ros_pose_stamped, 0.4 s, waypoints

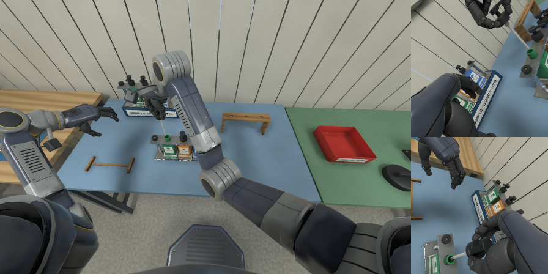R 493 196 281, 0 0 -100, 65 76 0, 24, tips 16 26 124, 24 64 125, 7 66 125, -10 42 56, -22 42 51. L 472 413 225, 34 -8 -94, -73 61 -31, 70, tips 15 -4 124, 24 -89 126, 6 -89 125, -10 -40 66, -21 -39 60. Base. Camera 108 7 662, 60 3 -80, 5 -100 0
right_pose: {position: {x: 0.4927, y: 0.1964, z: 0.2811}, orientation: {x: -0.348, y: -0.937, z: 0.000, w: 0.002}}
right_gripper: {position: 0.0237}
right_thumb: {thumb_x: 0.0155, thumb_y: 0.0262, thumb_z: 0.1236}
right_index: {index_x: 0.0245, index_y: 0.0643, index_z: 0.1249}
right_middle: {middle_x: 0.0066, middle_y: 0.0656, middle_z: 0.1253}
right_ring: {ring_x: -0.0099, ring_y: 0.0420, ring_z: 0.0561}
right_little: {little_x: -0.0218, little_y: 0.0418, little_z: 0.0508}
left_pose: {position: {x: 0.4716, y: 0.4127, z: 0.2254}, orientation: {x: -0.426, y: 0.888, z: -0.109, w: 0.137}}
left_gripper: {position: 0.0701}
left_thumb: {thumb_x: 0.0152, thumb_y: -0.0041, thumb_z: 0.1243}
left_index: {index_x: 0.0237, index_y: -0.0891, index_z: 0.1256}
left_middle: {middle_x: 0.0065, middle_y: -0.0894, middle_z: 0.1251}
left_ring: {ring_x: -0.0097, ring_y: -0.0404, ring_z: 0.0657}
left_little: {little_x: -0.0213, little_y: -0.0392, little_z: 0.0596}
base: {forward: 0.0000, left: 0.0000, turn_left: 0.000}

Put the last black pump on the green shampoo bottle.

right_pose: {position: {x: 0.4932, y: 0.1965, z: 0.2170}, orientation: {x: -0.353, y: -0.936, z: 0.000, w: -0.013}}
right_gripper: {position: 0.0093}
right_thumb: {thumb_x: 0.0181, thumb_y: 0.0549, thumb_z: 0.1132}
right_index: {index_x: 0.0219, index_y: 0.0495, index_z: 0.1197}
right_middle: {middle_x: 0.0059, middle_y: 0.0505, middle_z: 0.1187}
right_ring: {ring_x: -0.0104, ring_y: 0.0415, ring_z: 0.0568}
right_little: {little_x: -0.0214, little_y: 0.0418, little_z: 0.0507}
left_pose: {position: {x: 0.4715, y: 0.4128, z: 0.2254}, orientation: {x: -0.426, y: 0.888, z: -0.109, w: 0.137}}
left_gripper: {position: 0.0704}
left_thumb: {thumb_x: 0.0153, thumb_y: -0.0043, thumb_z: 0.1244}
left_middle: {middle_x: 0.0063, middle_y: -0.0895, middle_z: 0.1248}
left_ring: {ring_x: -0.0097, ring_y: -0.0404, ring_z: 0.0659}
left_little: {little_x: -0.0207, little_y: -0.0392, little_z: 0.0589}
